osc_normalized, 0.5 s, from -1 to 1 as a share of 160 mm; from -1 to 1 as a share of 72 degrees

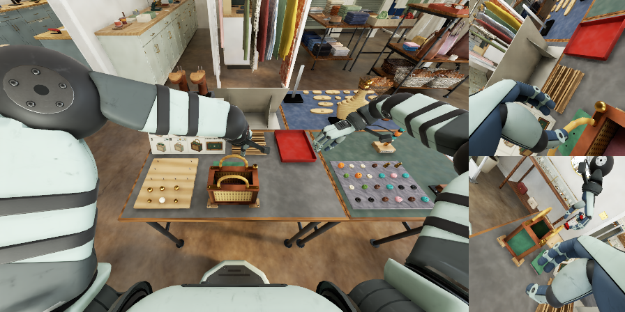R 518 -328 251, -2 17 -98, -12 98 17, 28, tips 13 19 104, 20 60 106, 5 59 105, -9 34 56. L 508 -41 256, 0 0 -100, -97 26 0, 31, tips 12 -18 104, 20 -61 105, 6 -61 105, -8 -34 55. Base. Head 0 50. Camera 131 -4 679, 64 0 -77, 0 -100 0

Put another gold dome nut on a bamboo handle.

[0.001, 0.004, 0.001, 0.000, 0.000, 0.000, 0.31, 0.000, 0.000, 0.000, 0.000, 0.000, 0.000, 0.000, 0.000, 0.000, 0.000, 0.000, 0.000, -0.067, 0.805, -0.089, 0.000, 0.000, 0.000, 0.23, 0.000, 0.000, 0.000, 0.000, 0.000, 0.000, 0.000, 0.000, 0.000, 0.000, 0.000, 0.000, 0.000, 0.000, 0.000, 0.000, 0.000]
